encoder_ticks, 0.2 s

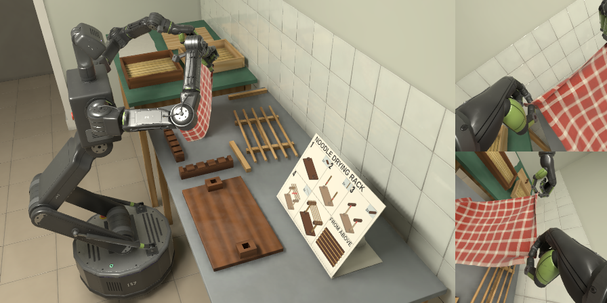R joints 91 26 -47 90 79 -85 -24, 539 -53 337, 45 0 -89, 22 97 11, 0, tips 17 35 106, 20 49 107, 7 45 63, -10 43 56, -22 42 51. L joints 104 62 -72 112 71 -63 45, 535 218 338, 41 -21 -89, -88 17 -45, 0, tips 17 -37 106, 19 -51 108, 6 -45 63, -10 -43 56, -22 -42 51. Torso joints 329. Base. Camera 61 -1750 1166, 24 77 -59, 95 -32 -3
3084,2339,1514,3073,2951,1082,1780,0,17,35,106,20,49,107,7,45,63,-10,43,56,-22,42,51,3230,2759,1233,3320,2853,1333,2563,0,17,-37,106,19,-51,108,6,-45,63,-10,-43,56,-22,-42,51,329,0,0,2048

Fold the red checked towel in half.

3054,2319,1498,2996,2937,1119,1714,0,19,43,102,22,41,102,7,45,63,-10,43,56,-22,42,51,3205,2720,1191,3241,2847,1388,2504,0,18,-46,102,21,-43,103,6,-44,63,-10,-43,56,-21,-41,51,329,0,0,2048
